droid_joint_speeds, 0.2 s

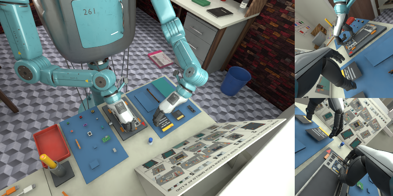R joints 19 14 -44 101 -9 -70 49, 464 -83 24, 7 3 -100, 100 0 7, 8, tips 18 30 106, 18 63 108, 6 43 73. L joints 47 11 -38 62 63 -72 -64, 524 66 51, 1 0 -100, -9 100 0, 81, tips 15 1 124, 21 -94 125, 4 -94 125. Torso joints 320. Base. Camera 761 -257 641, -47 42 -77, 58 81 9

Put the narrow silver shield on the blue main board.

[0.15, 0.14, 0.16, 0.04, 0.34, -0.10, -0.21, 0.91, 0.000, 0.000, 0.000, 0.000, 0.000, 0.000, 0.000, 0.000, 0.000, 0.00, 0.00, 0.00, -0.01, 0.00, 0.00, 0.00, 0.16, 0.000, 0.000, 0.000, 0.000, 0.000, 0.000, 0.000, 0.000, 0.000, 0.000, 0.000, 0.000, 0.00]
